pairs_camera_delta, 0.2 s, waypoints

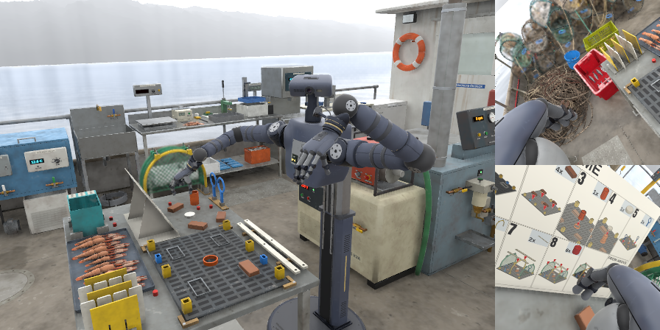R -341 142 1895, 3 96 29, -100 3 0, 67, tips 15 6 125, 23 88 125, 6 88 125, -10 40 66, -21 39 60. L 194 30 1079, 3 96 29, 87 -17 47, 96, tips 15 12 123, 21 -106 124, 4 -106 125, -13 -107 122, -28 -104 102. Base. Camera 829, -3 -96 -29

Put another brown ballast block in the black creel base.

R: position x=-20 y=+13 z=+40 rotation rx=+0.3 ry=+9.1 rz=+2.8 grip=-1 thumb thumb_x=+0 thumb_y=+0 thumb_z=+0 index index_x=+0 index_y=+0 index_z=-1 middle middle_x=+0 middle_y=-1 middle_z=+0 little little_x=+0 little_y=+0 little_z=+0 | L: position x=+0 y=+0 z=+0 | base forward=+0 left=+0 turn_left=+0.0
